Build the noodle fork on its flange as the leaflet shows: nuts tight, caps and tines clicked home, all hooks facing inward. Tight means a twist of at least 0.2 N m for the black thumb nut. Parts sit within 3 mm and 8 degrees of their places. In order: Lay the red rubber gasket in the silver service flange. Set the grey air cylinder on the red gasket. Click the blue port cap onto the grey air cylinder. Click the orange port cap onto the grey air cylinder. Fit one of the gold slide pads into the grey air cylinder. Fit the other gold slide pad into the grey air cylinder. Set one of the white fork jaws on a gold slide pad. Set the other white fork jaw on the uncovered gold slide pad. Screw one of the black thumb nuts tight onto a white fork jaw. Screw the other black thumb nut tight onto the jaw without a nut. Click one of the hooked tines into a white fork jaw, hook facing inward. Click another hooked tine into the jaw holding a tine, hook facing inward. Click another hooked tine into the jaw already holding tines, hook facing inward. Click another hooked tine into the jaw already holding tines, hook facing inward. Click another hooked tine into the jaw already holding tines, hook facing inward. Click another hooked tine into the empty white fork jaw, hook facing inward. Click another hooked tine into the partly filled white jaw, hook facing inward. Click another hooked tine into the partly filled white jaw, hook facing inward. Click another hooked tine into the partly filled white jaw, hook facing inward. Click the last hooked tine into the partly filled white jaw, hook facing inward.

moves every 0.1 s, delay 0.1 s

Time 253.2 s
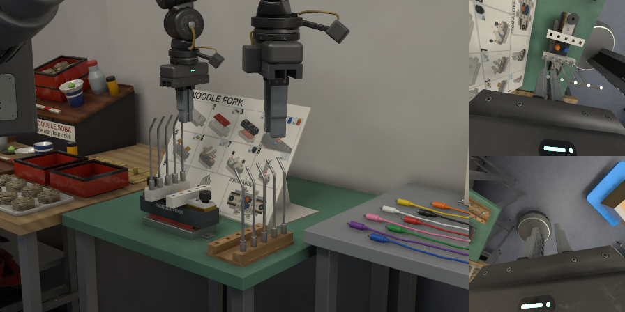C514 R513554496499600500517500402028e481473446 L470579647500600500434500425004e432479684

L500508500
L500510500
L501500501
hold
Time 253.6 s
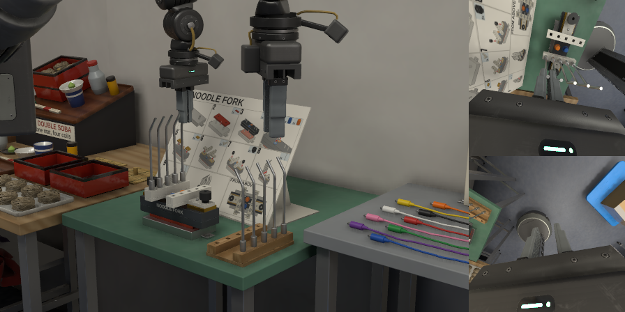C514 R513554496500600500517500402028e481473446 L470579646500600501434501425004e432480684

hold
hold
hold
hold
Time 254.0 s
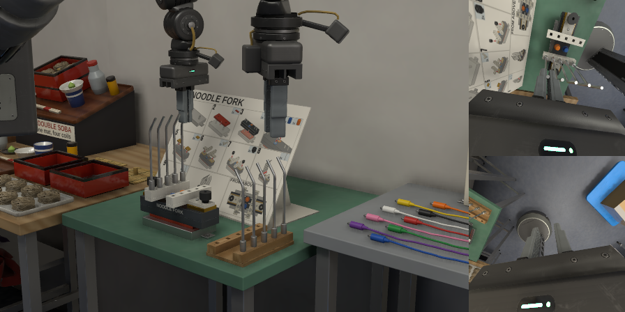C514 R513554496499600500517500402028e481473446 L470579647500600500434500425004e432480684

L500500499500500500510
L500500499500501500509
hold
hold
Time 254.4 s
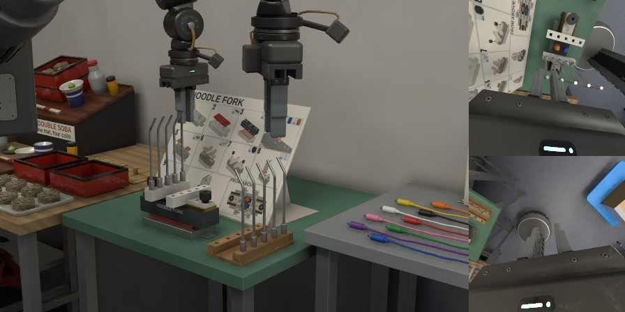C514 R513554496499600500517500401028e481473446 L470579646500600500433500426013e432480684

L500498500
L500490501
L500482500
L500479498
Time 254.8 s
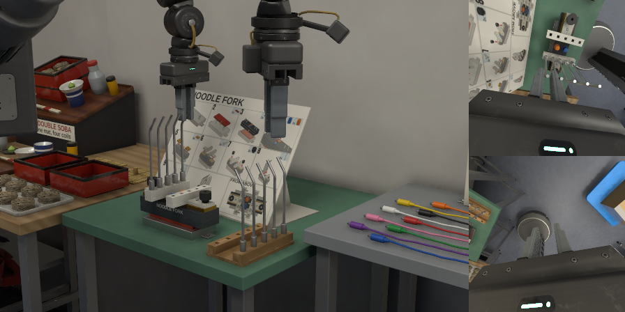C514 R513554496499600500517500401028e481473446 L470576647500600500433500426013e431477684

L501481495500500500507
L505490489
L509500482
L515508471
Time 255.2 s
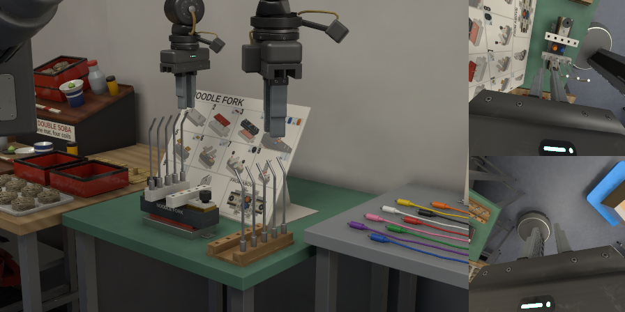C514 R513554496500600500517500401028e481473446 L472571642500600500433500426020e432475681

L520511460500499500500
L523513451e535508460
L526515444e537510453
L528516440e536513448
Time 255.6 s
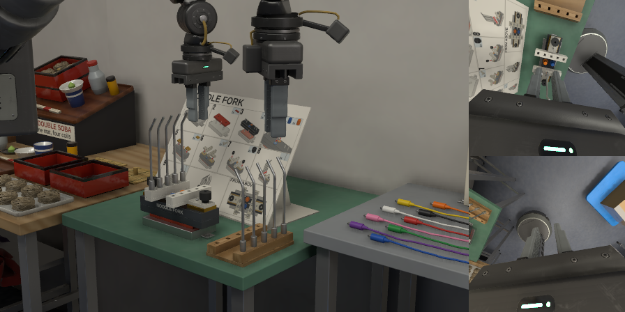C514 R513554496499600500517500402028e481472446 L481576624500600500434500425020e446478666

L528516440499499500500e532516446
L528516441
L528516443
L524515448
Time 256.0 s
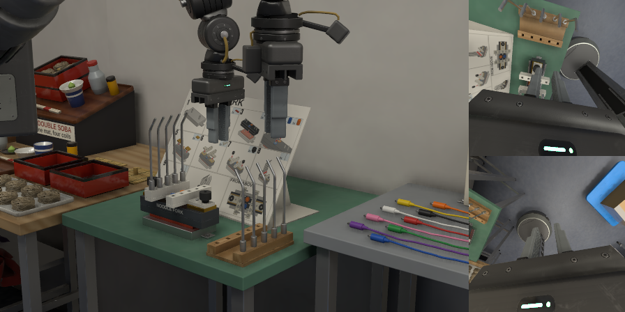C514 R513554496499600500517500402028e481473446 L493583600499600499434499425020e458485643

L521512455
L516509466500500499500
L511506477
L506503489
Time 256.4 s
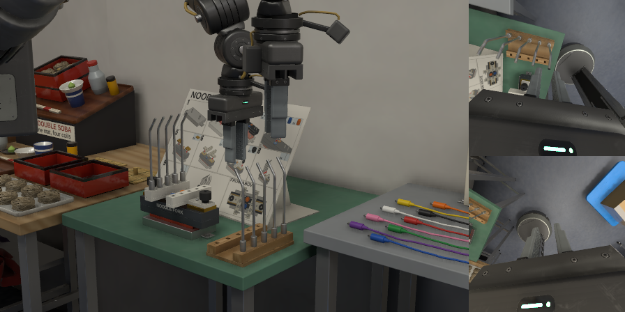C514 R513554496499600500517500402028e481473446 L500587585499600500434499424020e462491627

hold
hold
hold
hold
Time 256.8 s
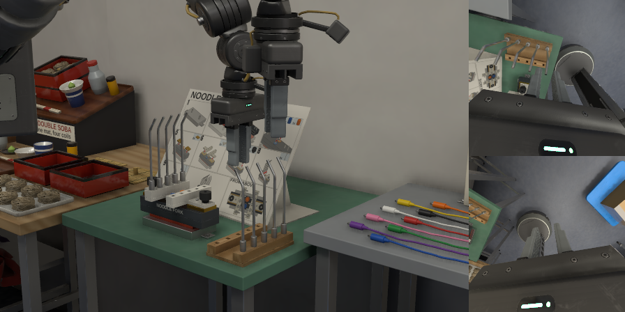C514 R513554496499600500517500402028e481473446 L500588584500600499434500425020e462491626

L499510501500499500500
L499521501
L499524501
L500519501501500500480
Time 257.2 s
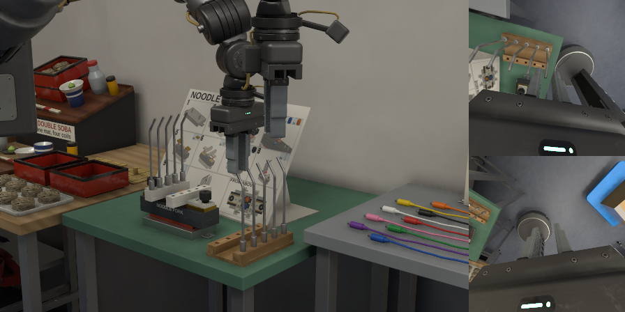C514 R513554496499600500517500401028e481473446 L500594584500600499435499424020e463496626

L500510501
hold
L499500500
hold
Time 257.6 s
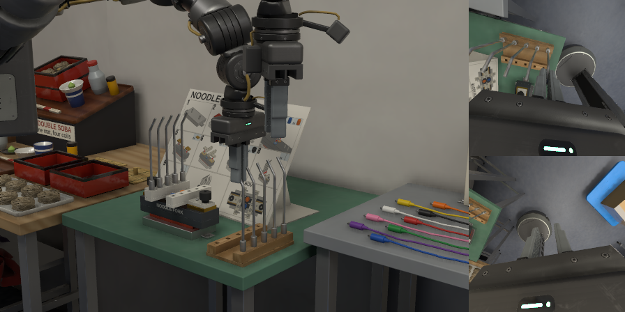C514 R513554496499600500517500401028e481473446 L500597584500600500435500424004e464498625

hold
hold
hold
L500491500
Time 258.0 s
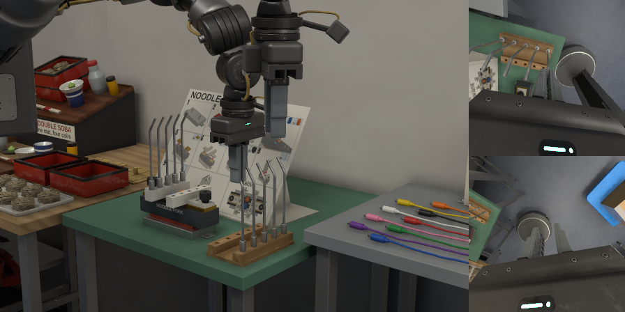C514 R513554496499600500517500401028e481473446 L500597584500600500435500424004e464498625

L500481500
L500475501
L498475502
L494480505
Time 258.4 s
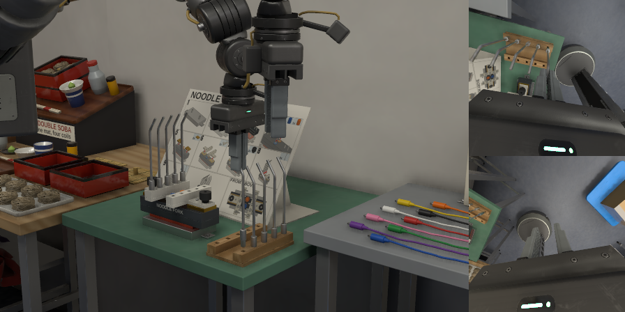C514 R513554496499600500517500402028e481473446 L500588585500600500435500424004e462492626

L490485510
L482488518
L475486526
L467483533499500500500e485478544
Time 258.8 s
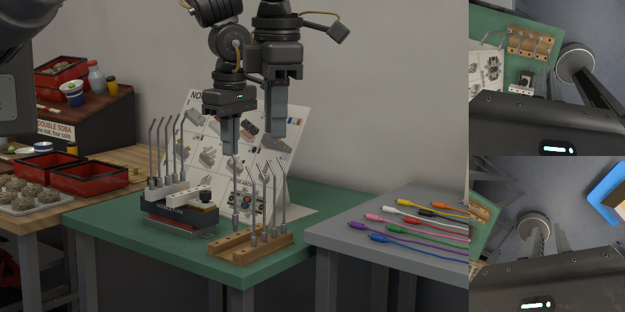C514 R513554496499600500517500401028e481473446 L493582591500600500435500424004e460486636

L463481538
L462481537
L465483535
L468485532
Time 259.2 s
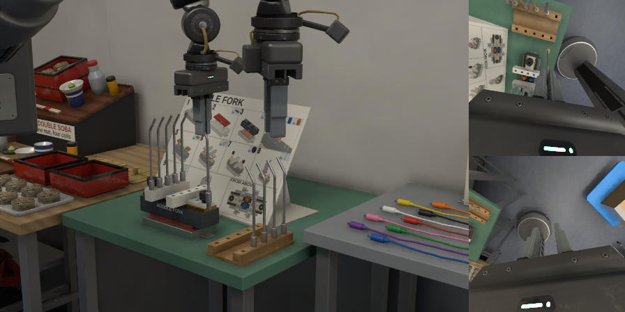C514 R513554496499600500517500402028e481473446 L479575606501600499435500424004e451478654

L469487531
L469490530
L471494529
L477501523
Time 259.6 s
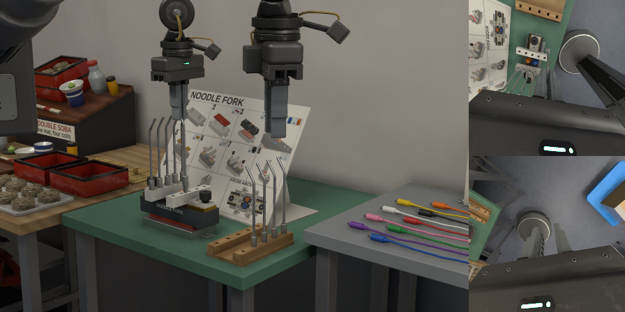C514 R513554496499600500517500401028e481473446 L466571618501600499435500424004e442475668

L486507514
L494507506
hold
hold
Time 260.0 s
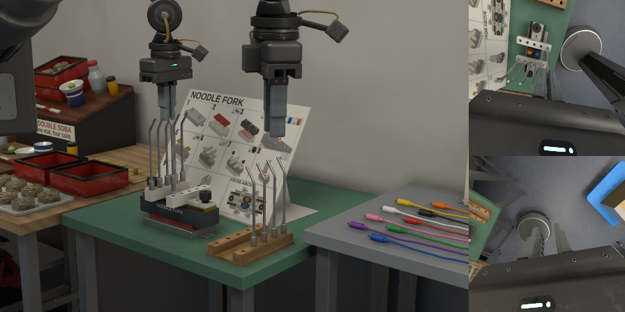C514 R513554496499600500517500401028e481473446 L463573622500600500435500424004e440476672

L499500500
hold
L499501501
L500502500500501500500
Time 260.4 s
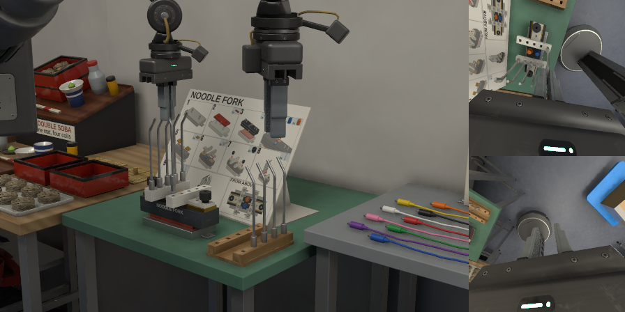C514 R513554496499600500517500401028e481473446 L462573622500600500435500424004e440476672

L500503500500502500500
L499504500500503500500
L498504500e500499500
L499504501
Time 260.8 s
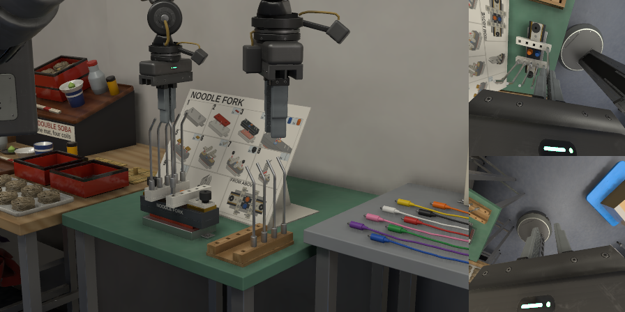C514 R513554496499600500517500402028e481473446 L462575622500600500433500426004e441477672

L500505500
L500506500
L499506500
L500505500
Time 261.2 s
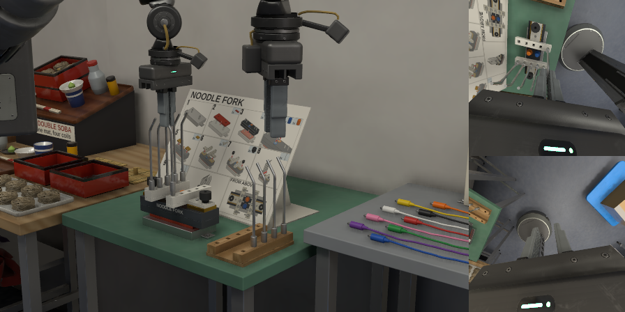C514 R513554496499600500517500402028e481473446 L462577622500600500433500426004e442478672

L500505500
L500505500
L499505500
L499505500
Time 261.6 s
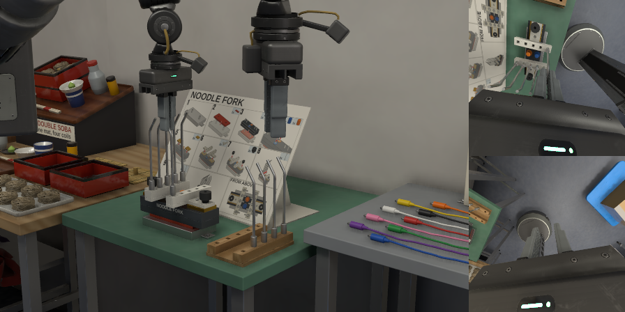C514 R513554496499600500517500402028e481473446 L462579622500600500433500426004e442480672

L499507500
L500509500500500500500
L500511501
L501500501
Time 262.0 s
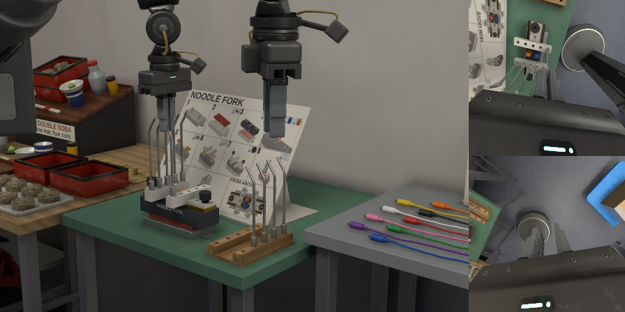C514 R513554496500600500517500402028e481473446 L462579621501600500433501426004e443480672

hold
hold
hold
hold
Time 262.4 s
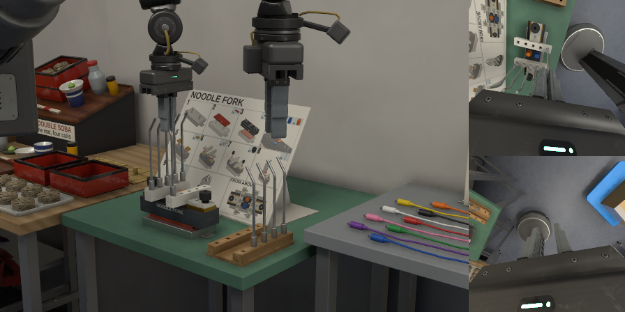C514 R513554496499600500517500402028e481473446 L462579622500600500433500426004e443480672

hold
L499501501500500500510
L499501501500500500509
hold
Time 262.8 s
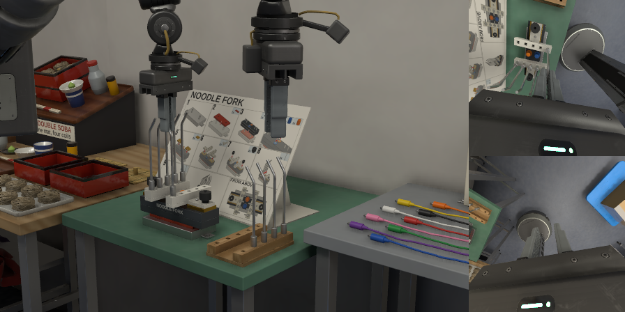C514 R513554496499600500517500401028e481473446 L462579622500600500433500426008e443480672

hold
L500498500
L500490500
L500482499
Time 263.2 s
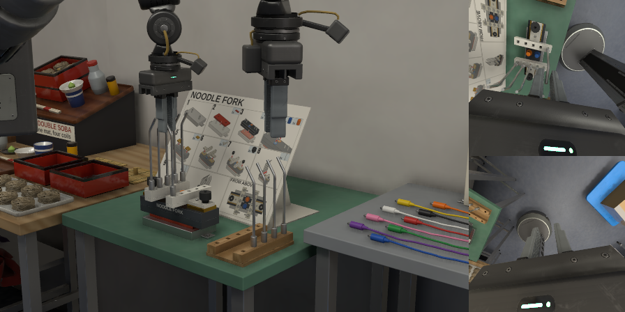C514 R513554496499600500517500402028e481473446 L462578622500600500433500426013e442479672

L501478499
L503481497500500500507
L509490494
L516501489
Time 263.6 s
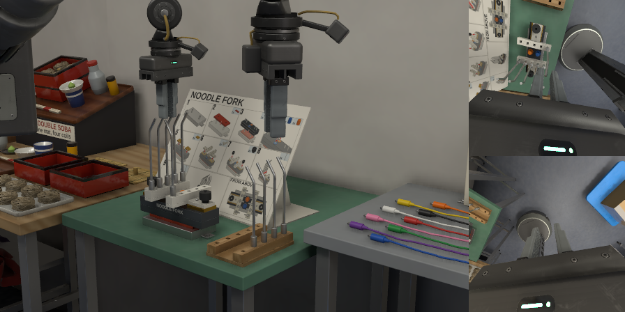C514 R513554496500600500517500402028e481473446 L464571620500600500433500426020e440474671

L525509483500499500500
L533513476
L541517470e527514463
L547519465e528516455
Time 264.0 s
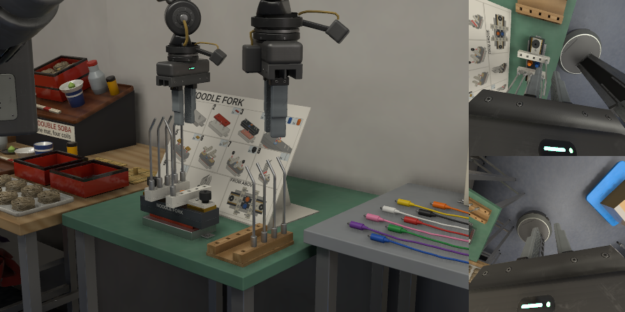C514 R513554496499600500517500401028e481473446 L476576612500600500433500425020e449479660

L550520464500499499500
L551520463
L546519467500499499500
L539516472500499499500
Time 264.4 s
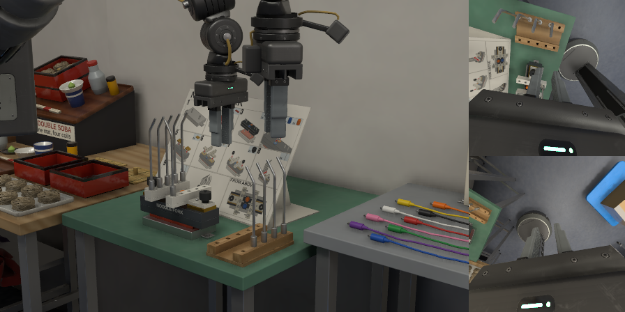C514 R513554496499600500517500401028e481473446 L496584597500600500434500425020e459488640

L529512479
L520508486
L510504493
L504501498
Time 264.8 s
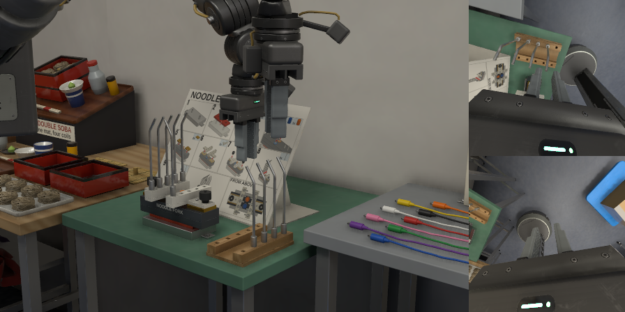C514 R513554496499600500517500402028e481473446 L505588591500600500435500424020e462493629

hold
hold
hold
L500511500
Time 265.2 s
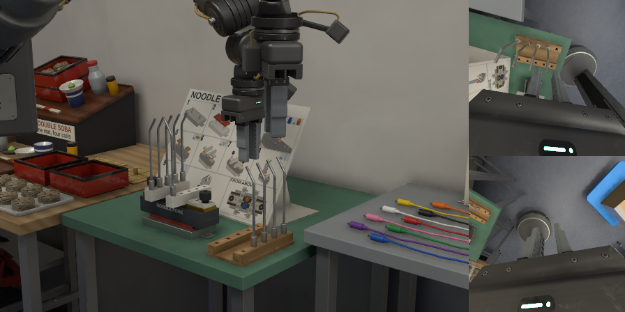C514 R513554496499600500517500402028e481473446 L505587591500600500435500424020e462493629

L501522500500499500500
L500525500
L500519500500500500480
L500511500
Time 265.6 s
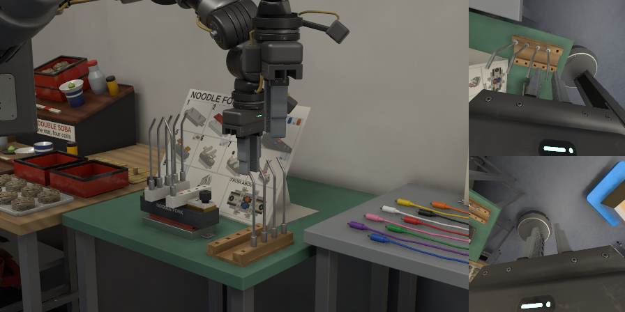C514 R513554496499600500517500401028e481473446 L506596591500600500435500424015e464499628

L500504500500500500500
hold
hold
hold
L500490500
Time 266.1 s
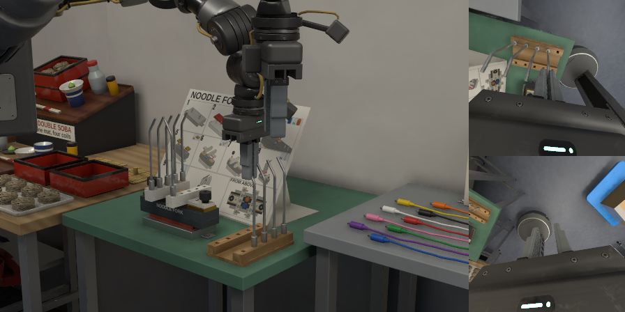C514 R513554496499600500517500401028e481473446 L506597591500600500435500424004e464499628

L500481500
L499475500
L498476501
L494480505
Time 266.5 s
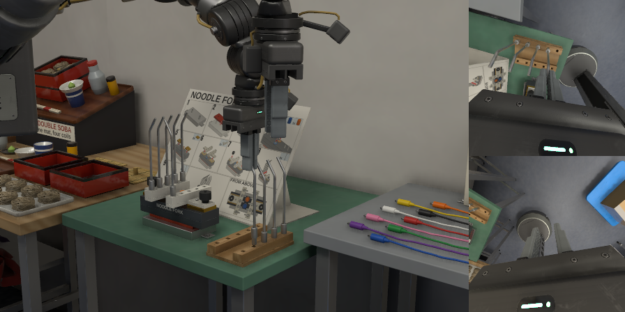C514 R513554496499600500517500402028e481473446 L506590591500600500435500424004e463493629

L489486510
L482487518
L474486524
L466483531500501500500e484478543
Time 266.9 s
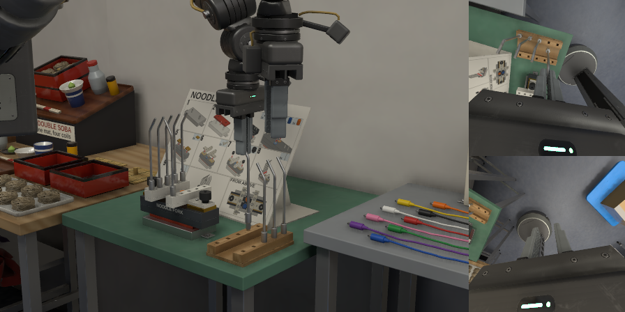C514 R513554496499600500517500401028e481473446 L500583596500600500435500424004e460488639

L460482535e480478546
L461482535500501501500e478479544
L463484533
L466486531500501501500
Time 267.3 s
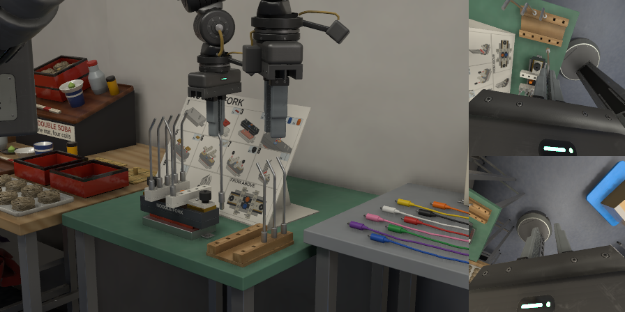C514 R513554496499600500517500402028e481473446 L485576609501600500434500425004e451479656

L467488529
L468491529500501501500
L470494528
L477502521
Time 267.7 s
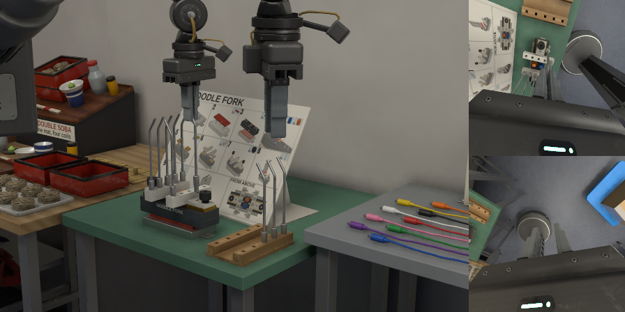C514 R513554496499600500517500401028e481473446 L472572621501600500433500425004e442476670

L485507513500501500500
L493507506
hold
hold
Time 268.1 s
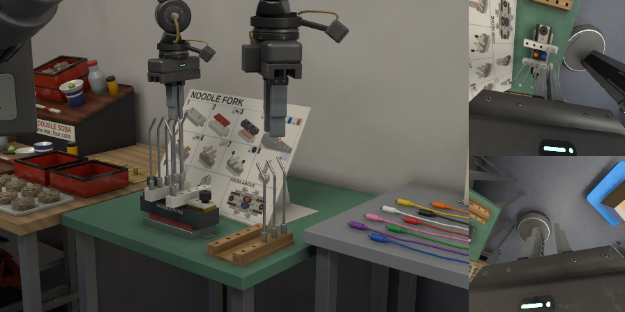C514 R513554496499600500517500401028e481473446 L467574626501600500433500426004e439477674

hold
hold
hold
hold
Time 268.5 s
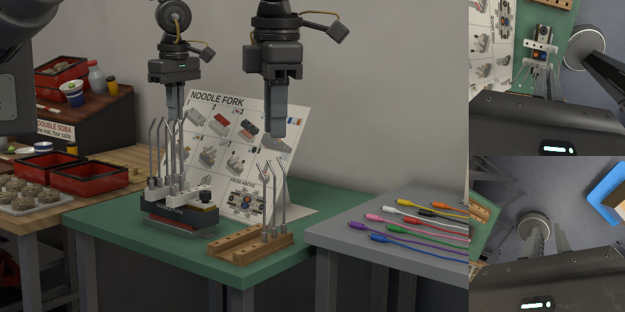C514 R513554496499600500517500401028e481473446 L467574626500600500433500426004e439477674

L500502500500500501500
L500504500
L500505500
L500505500
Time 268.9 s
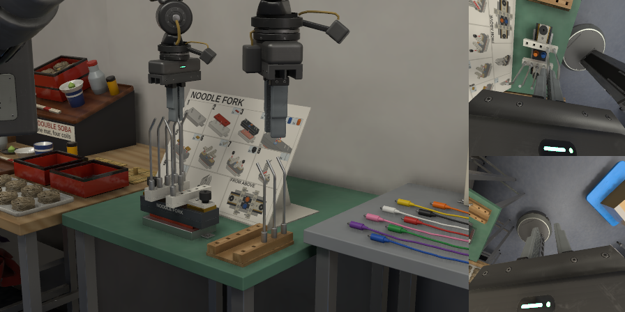C514 R513554496499600500517500402028e481473446 L467575626500600500433500426004e440478674

L499505500
L499505500
L500505500
L500506500
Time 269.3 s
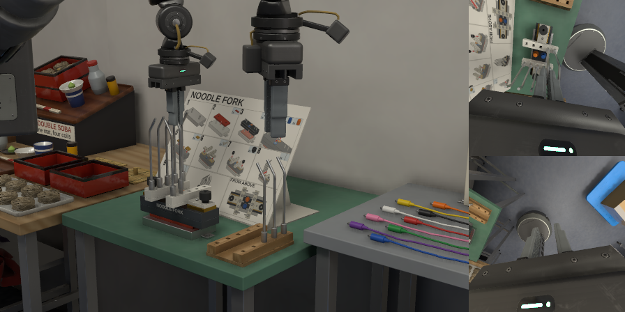C514 R513554496499600500517500402028e481473446 L467577626500600500433500426004e441480674

L500506500
L499505500
L500505500
L500506500e502501497
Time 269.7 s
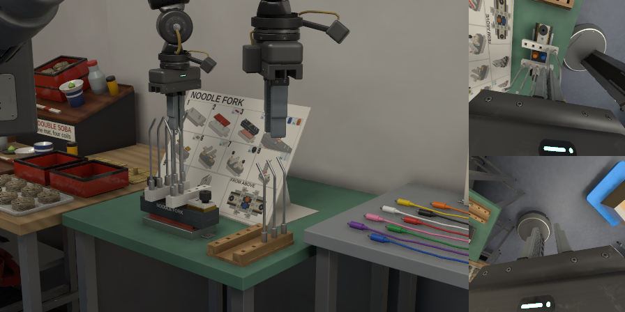C514 R513554496499600500517500402028e481473446 L467579626500600500433500426004e442481674

L500508500
L500510500
L501500501
L501500501
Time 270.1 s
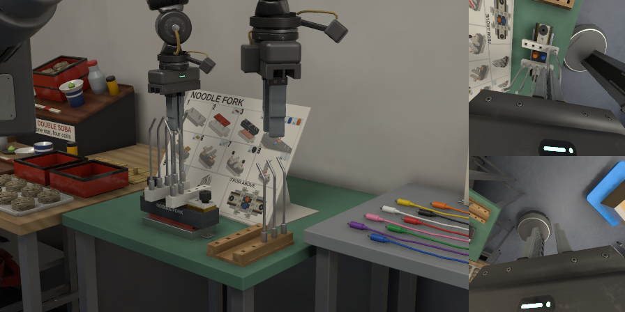C514 R513554496500600500517500402028e481473446 L466579626500600500433500426004e441481674

hold
hold
hold
hold
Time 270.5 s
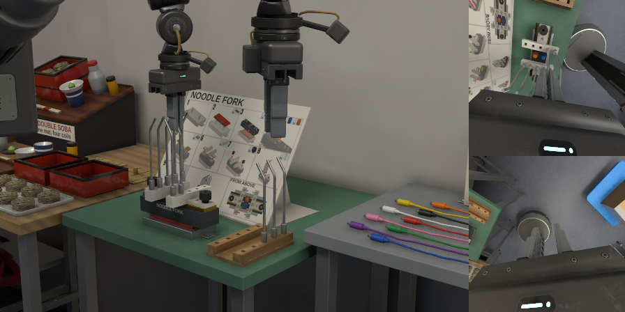C514 R513554496499600500517500402028e481473446 L467579626500600500433500426004e441481674

L500501500500500500510
L500501500500500500509
hold
hold
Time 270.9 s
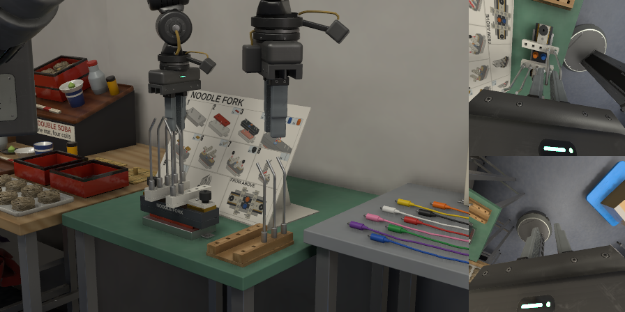C514 R513554496499600500517500401028e481473446 L467580626500600500433500426014e442481674

L500499500
L500492500
L500483500
L500478499
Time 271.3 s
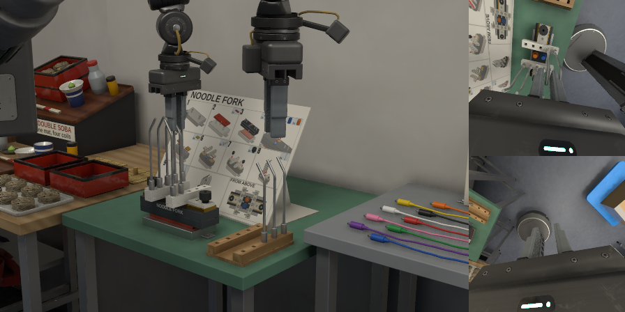C514 R513554496499600500517500401028e481473446 L467578626500600500433500426013e440479674

L502480498500500500507
L508488495
L515498491
L524508484
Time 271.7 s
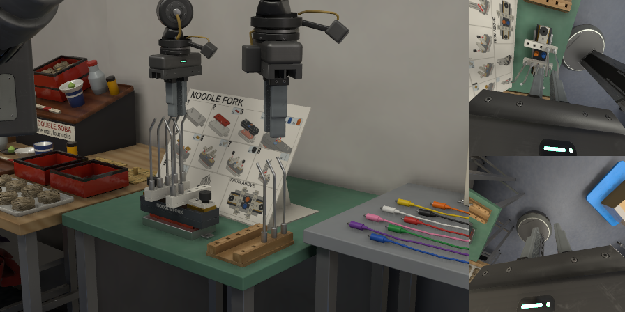C514 R513554496500600500517500401028e481473446 L469571625500600500433500426020e441476671

L532513479500499500500
L541516473
L548518468500499500500e530516455
L552520465
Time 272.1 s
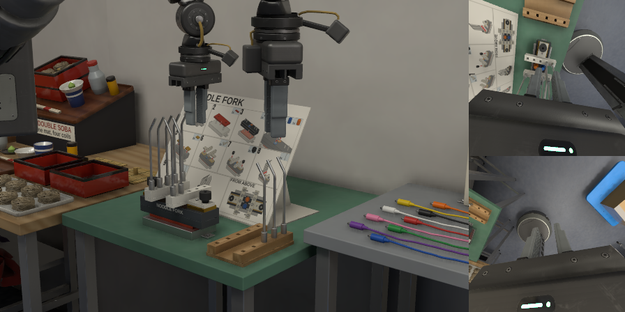C514 R513554496499600500517500401028e481473446 L483576616499600500433499425020e451481658

L553520466501499499500
L548519469
L542517472500499499500
L531512479
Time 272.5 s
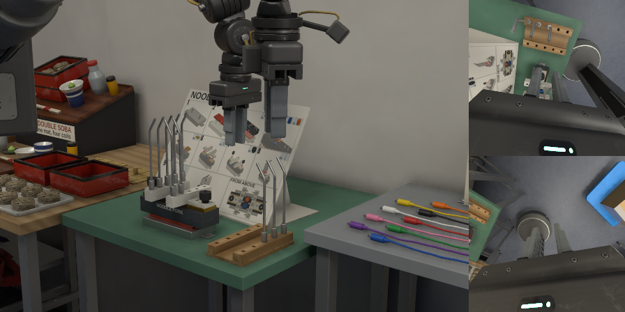C514 R513554496499600500517500401028e481472446 L503584602499600500434499425020e461490637

L523508485
L513504492
hold
hold
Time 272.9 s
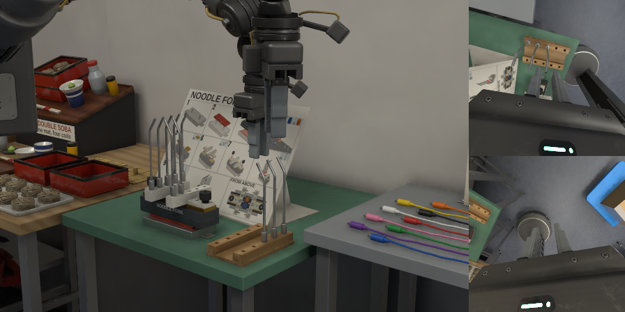C514 R513554496499600500517500402028e481472446 L511587597499600500435500424020e463494628

hold
L500500501
hold
L500501501
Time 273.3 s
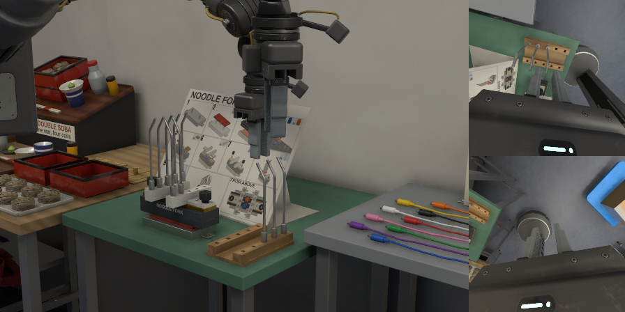C514 R513554496499600500517500402028e481473446 L511587597500600500435500424020e463494629

hold
hold
hold
L499506500500499500500
L499513500
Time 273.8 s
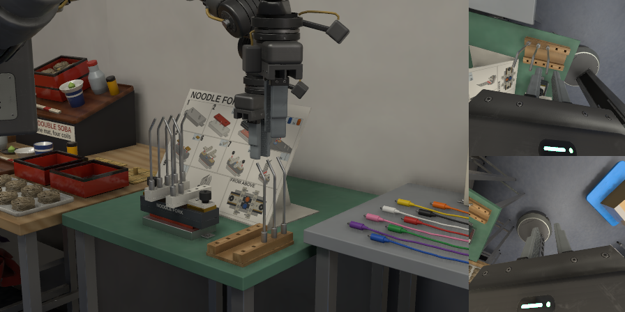C514 R513554496499600500517500401028e481473446 L511588597500600500435500424020e463495629

L500518500
L500517500500500499500
L500515500
L500510500500500499480
